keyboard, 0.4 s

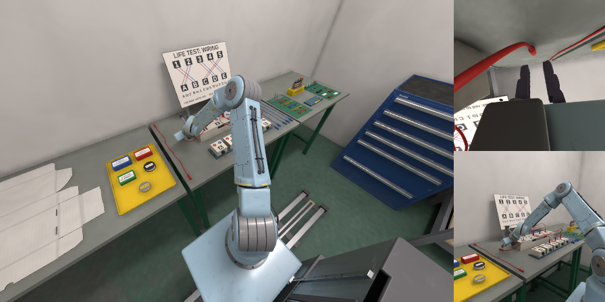R -258 601 673, -53 71 47, -66 -1 -75, 21. Base. Camera 1497, 0 74 67, 100 0 0

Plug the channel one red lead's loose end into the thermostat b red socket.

> a17 f26 w16 q1
